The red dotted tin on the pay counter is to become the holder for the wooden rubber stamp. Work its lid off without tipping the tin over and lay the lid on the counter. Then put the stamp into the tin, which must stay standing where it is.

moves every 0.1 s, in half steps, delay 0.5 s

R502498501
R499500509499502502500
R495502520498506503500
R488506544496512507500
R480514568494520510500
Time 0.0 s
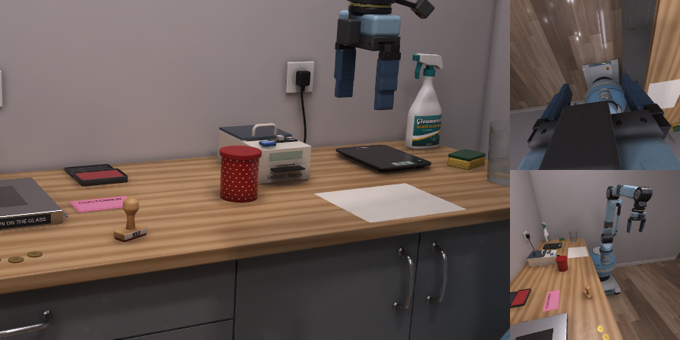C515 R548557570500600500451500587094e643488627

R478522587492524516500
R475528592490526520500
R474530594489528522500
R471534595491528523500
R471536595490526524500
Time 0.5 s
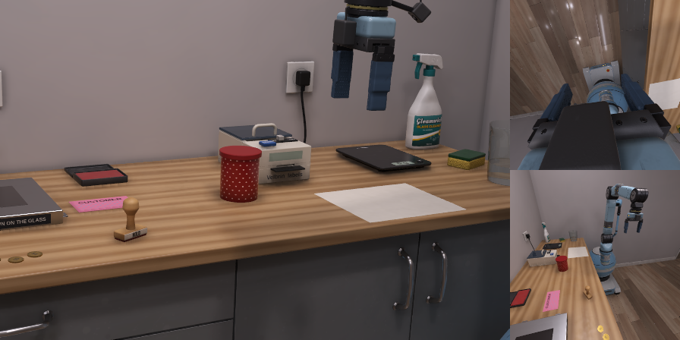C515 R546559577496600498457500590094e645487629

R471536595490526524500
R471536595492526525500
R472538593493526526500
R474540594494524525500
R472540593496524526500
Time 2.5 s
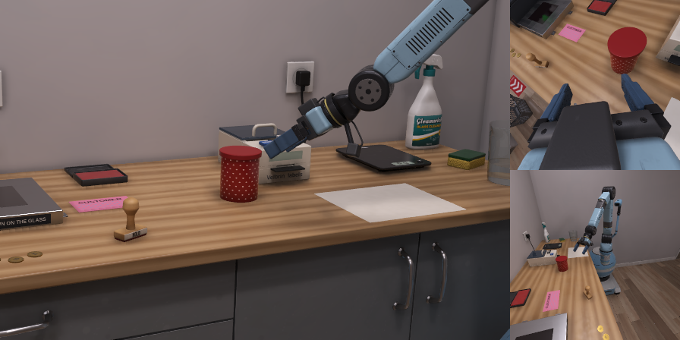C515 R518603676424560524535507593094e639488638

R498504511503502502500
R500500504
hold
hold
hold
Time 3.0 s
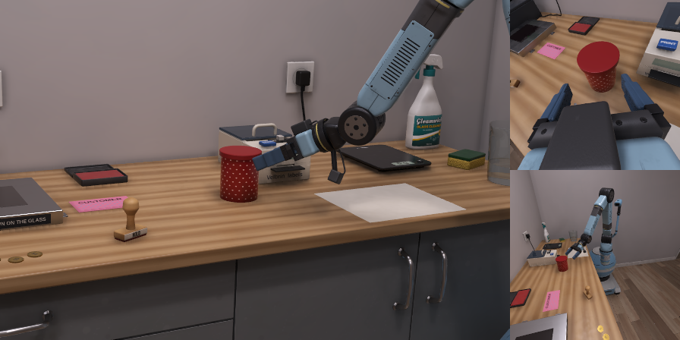C515 R513612694420547537543501590094e616494639

hold
hold
R500496500
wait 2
R500496500501500503500
R496500502503502507500
R490506508505506510500e468512502
R479512515509510517500
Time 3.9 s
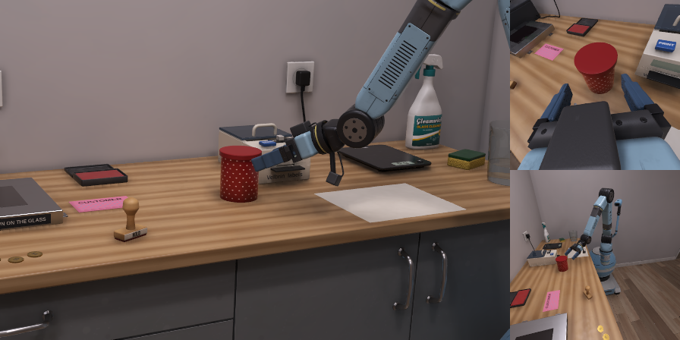C515 R513613695420546538543500590094e614495639

R471516520512512523500
R466516522513510522500
R467510524510508515500
R464504525
R463502522
R469500521
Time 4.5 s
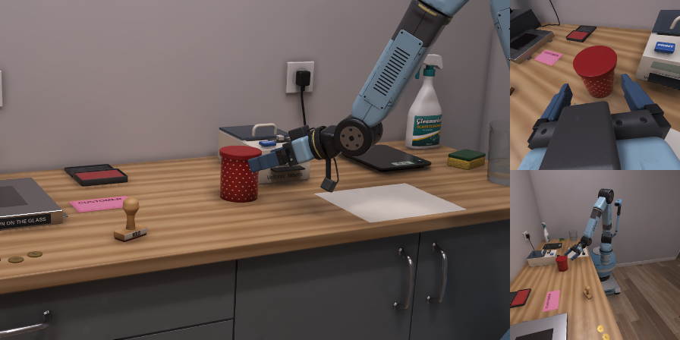C515 R511614696418538543547500588094e608497639

R477498514
R488498509
hold
hold
R503498499500500500460
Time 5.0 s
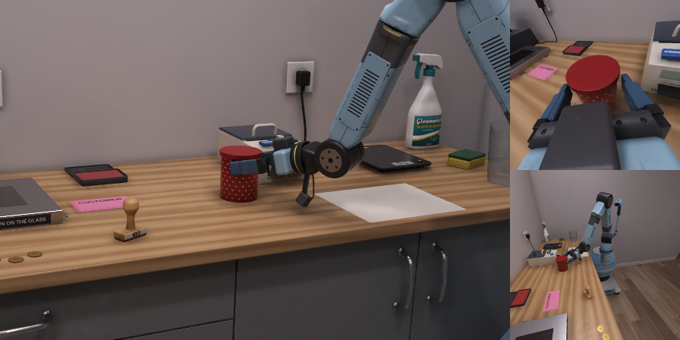C515 R501617702417526550552500586094e592505639

R502498501500500500460
R502498501500500500460
hold
R500496500500500500460
R500496500500500500490
R502496501500500500490
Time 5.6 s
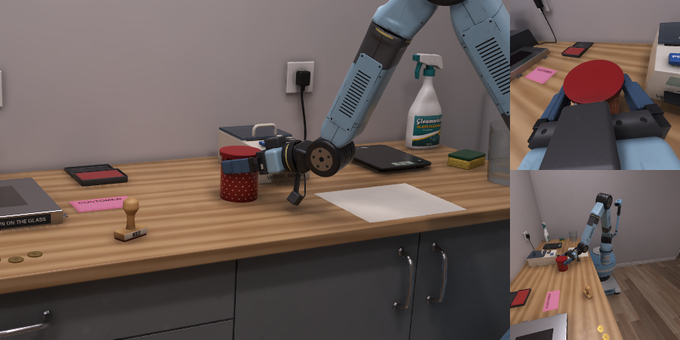C515 R498618704417526550552500586094e590507639

R502496501499500502490
hold
hold
hold
hold
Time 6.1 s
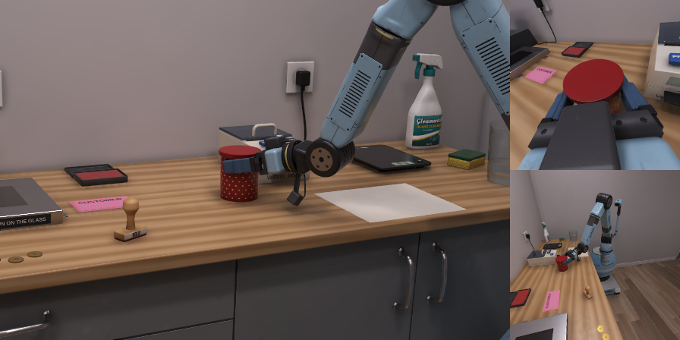C515 R497618704417526550552500586083e590507639

R503500499497500493500
R504502498493500484500
R505502499489500479500
R505504499486500480500
R507506497487500478500
R507508497487500478500
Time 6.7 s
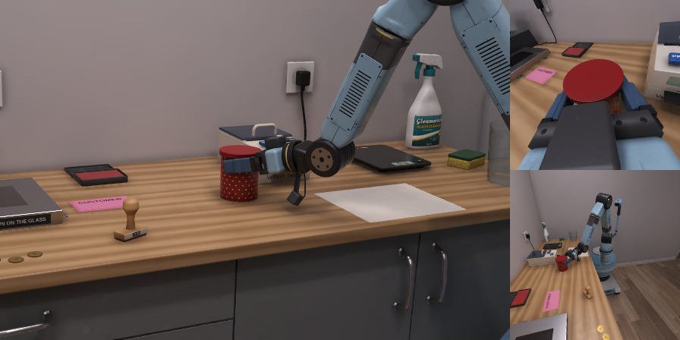C515 R498618704417526550552500586083e590507639

R508508498487500478500
R508508498487500478500
R507508497486500477500
R507508497487500478500
R505508499491500483500
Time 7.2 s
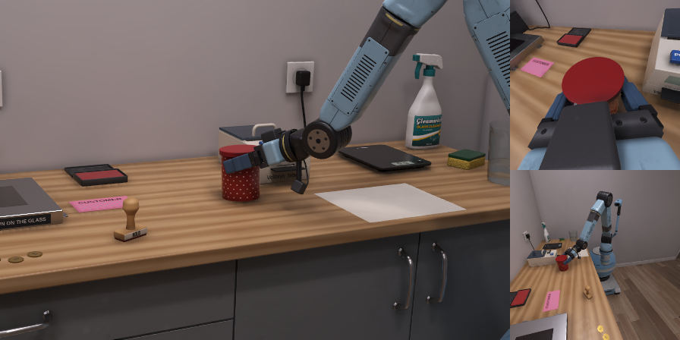C515 R498618704423543547552500586083e597503640

hold
hold
R500498500500500500500
hold
hold
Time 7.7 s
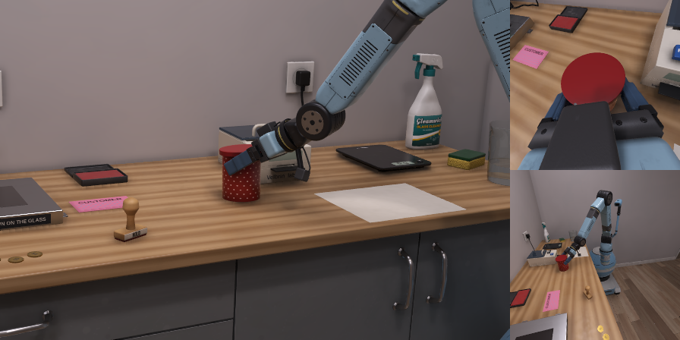C515 R499619703430558542551500586083e602500641

hold
hold
R502498501500500500511
hold
hold
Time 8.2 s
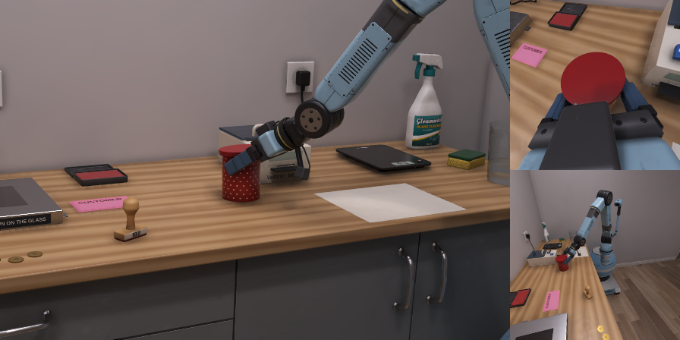C515 R499619703431560541551500586083e602500641

R500496500
R501498498498500499500
R505500499495500492500
R511498497490502485500
R516490493486502477500
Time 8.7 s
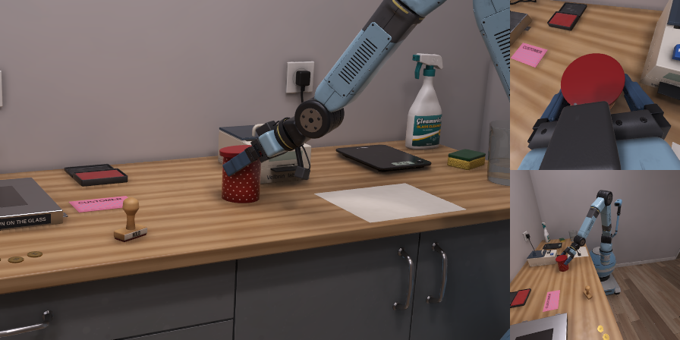C515 R499619703431560541551500586094e602500641

R518484490484500472500
R521482489481500470500
R519482488480500467500
R517480491480500467500
R508484495482500468500
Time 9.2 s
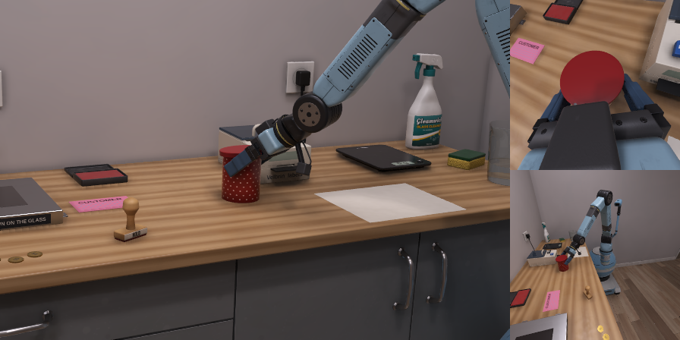C515 R501619703436567539552500585094e603499641

R498486503481500470500
R490490505479500469500
R487490511480500467500
R485492510480500467500
R485492510481500470500
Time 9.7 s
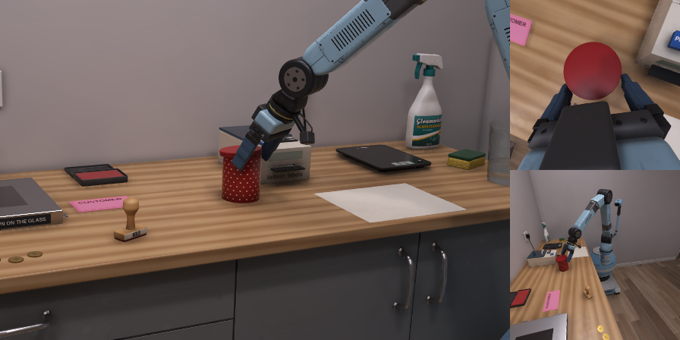C515 R505615700458587525552500586094e608497642

R488490509483500474500
R491492507487500478500
R495494504492500486500
R498496503
hold
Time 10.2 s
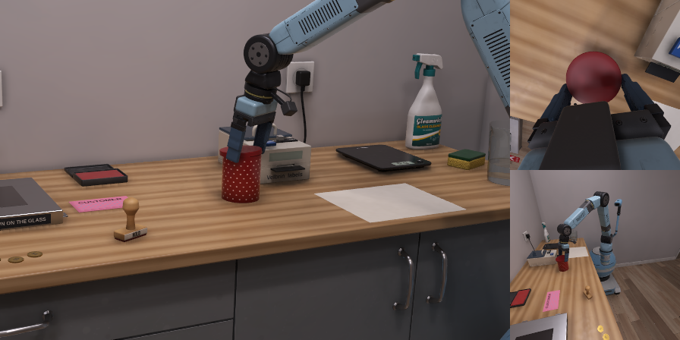C515 R502613702486599509552500586094e598503648

hold
R500498500500500500460
R500498500500500500460
R502498501500500500460
R502498501500500500490
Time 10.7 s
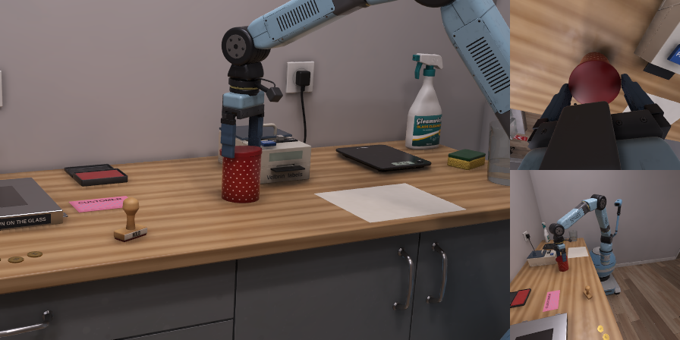C515 R500611703499600500552500586094e589509652

R502498501500500500490
R500498500500500500490
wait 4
R502492501
R502484501
R500468500
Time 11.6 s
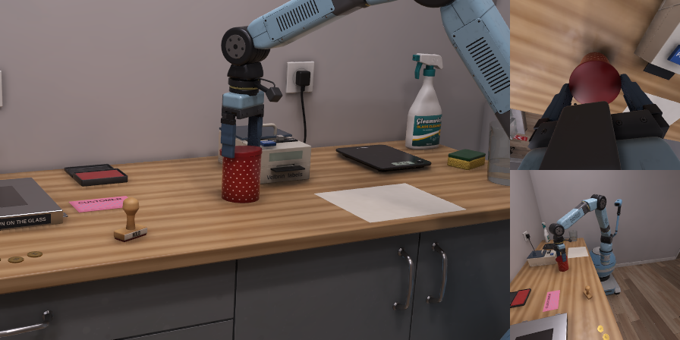C515 R500611703499600500552500586092e589509652

R498458496
R491456488
R485462482
R487474483
R493482489
R497490493
hold
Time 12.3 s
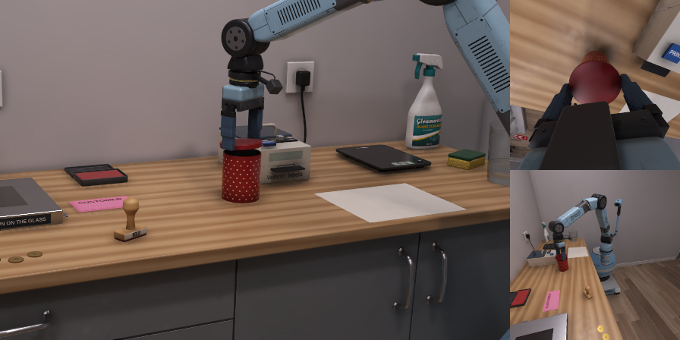C515 R500606703499600501552500586092e590508651

hold
hold
R495498492
R485500482
R469500463
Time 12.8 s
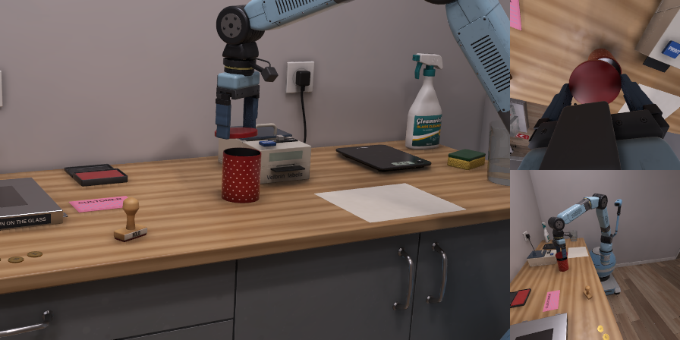C515 R497600699499600501552500586092e591507650

R458502446
R445504429498500499500
R438510421
R440530424
R449552434
R466578456
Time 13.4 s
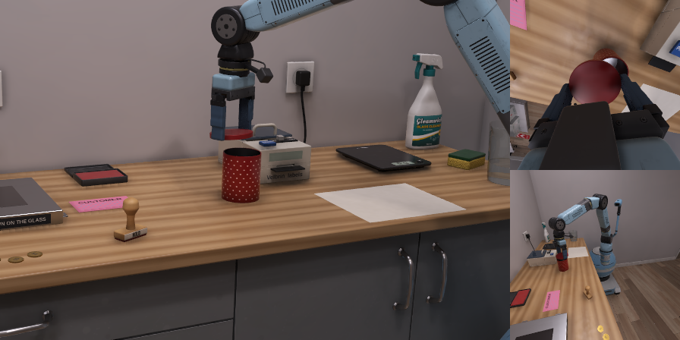C515 R493601695499600500552500585092e589508648

R483592478
R495596492
R499586497
R502566501
R502546501
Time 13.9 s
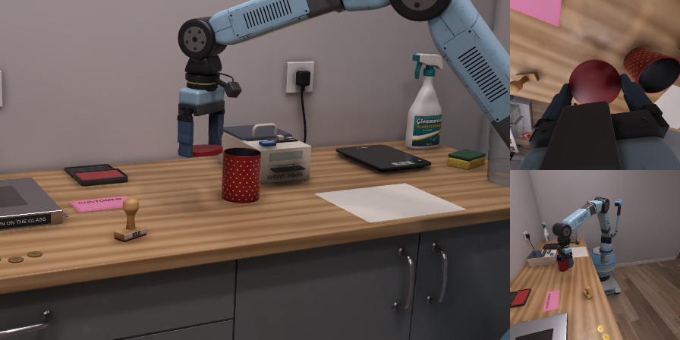C515 R478608676500600500552500585092e579515642

R502528501
R502518501500500500510
R502508501
hold
hold
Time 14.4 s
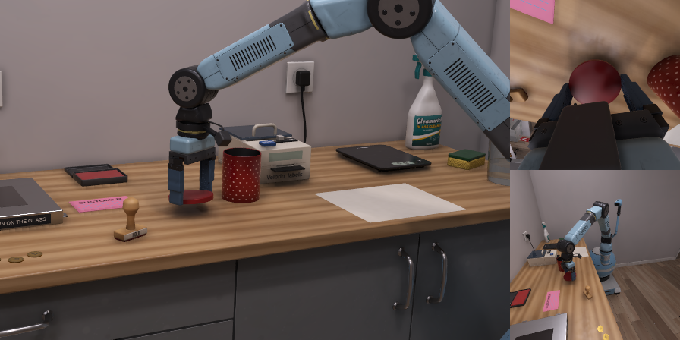C515 R476631673500600500552500585092e570523642

hold
hold
hold
R502488501
R502476501
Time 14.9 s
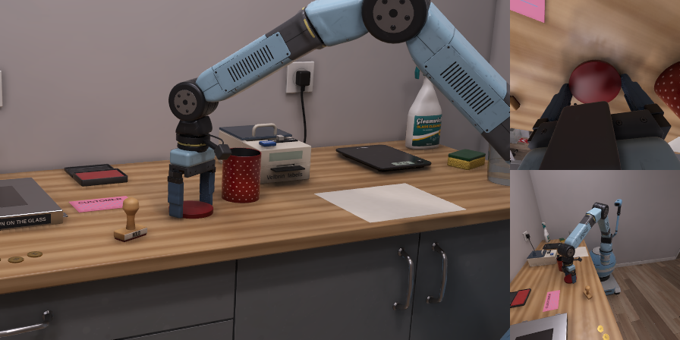C515 R476636673500600500552500585094e569524642

R500454500
R500436500500500500494
R500414500
R500404496500500500489
R488410474
R475426452500500500493
R462452431
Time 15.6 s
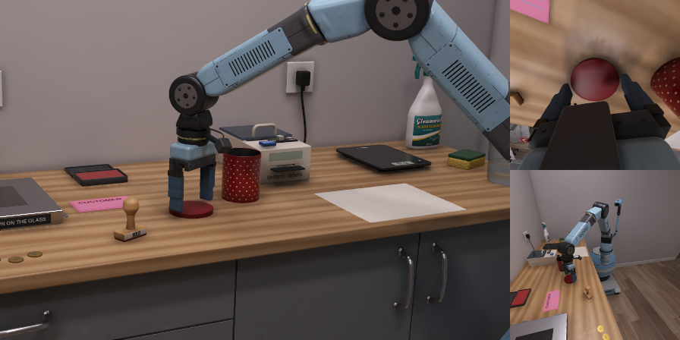C515 R476631673500600500552500585094e570523642

R458474419500500500495
R453490411
R453496411500500500495
R453498411
R455498412500500500497
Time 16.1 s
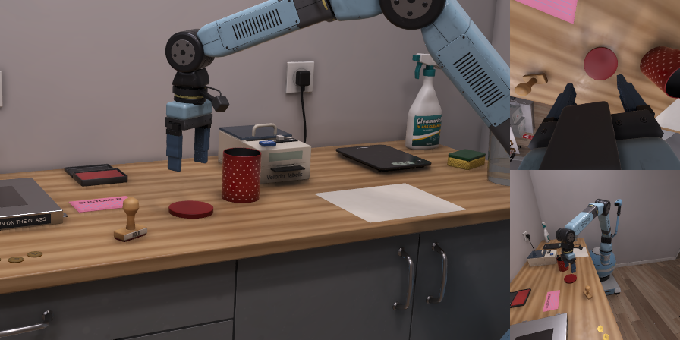C515 R473610667500600500552500585077e575518639

R459496424
R465498437
R478498459
R488498477
R496494491
